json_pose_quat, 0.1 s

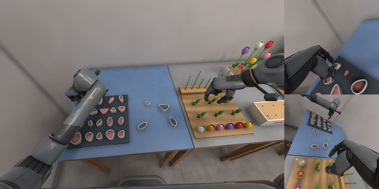R 436 -322 174, -1 0 -100, 45 89 0, 19, tips 16 22 124, 26 71 125, 6 44 75, -13 40 67. L 533 309 65, -1 0 -100, -28 -96 0, 6, tips 17 -31 124, 25 -61 124, 6 -45 65, -13 -42 58. Base. Head -2 52. Camera 125 -2 618, 61 -2 -79, -3 -100 0
{"right": {"position": [0.436, -0.322, 0.174], "rotation": [0.008, -0.234, -0.972, 0.000], "gripper": 0.019, "thumb": [0.016, 0.022, 0.124], "index": [0.026, 0.071, 0.125], "middle": [0.006, 0.044, 0.075], "ring": [-0.013, 0.040, 0.067]}, "left": {"position": [0.533, 0.309, 0.065], "rotation": [0.001, 0.990, -0.142, -0.004], "gripper": 0.006, "thumb": [0.017, -0.031, 0.124], "index": [0.025, -0.061, 0.124], "middle": [0.006, -0.045, 0.065], "ring": [-0.013, -0.042, 0.058]}, "base": [0.000, 0.000, 0.000], "head": [-0.030, 0.909]}

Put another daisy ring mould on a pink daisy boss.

{"right": {"thumb": [0.016, 0.021, 0.124], "index": [0.025, 0.071, 0.125], "middle": [0.006, 0.044, 0.074], "ring": [-0.013, 0.040, 0.066]}, "left": {"position": [0.536, 0.321, 0.061], "rotation": [0.002, 0.996, -0.093, -0.004], "gripper": 0.000, "thumb": [0.019, -0.037, 0.122], "index": [0.024, -0.055, 0.123]}, "head": [-0.033, 0.908]}
